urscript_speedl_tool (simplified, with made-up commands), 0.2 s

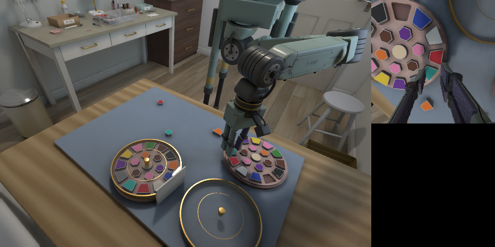R 166 412 382, 0 100 0, -93 0 -37, 28. Base. Camera 1257, 4 66 75, 100 -7 0

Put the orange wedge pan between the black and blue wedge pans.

speedl(in_tool([-0.228, -0.056, -0.001, -0.01, 0.00, -1.27]), a=5)
rq_move(196)
set_base([0.000, 0.000, 0.00])
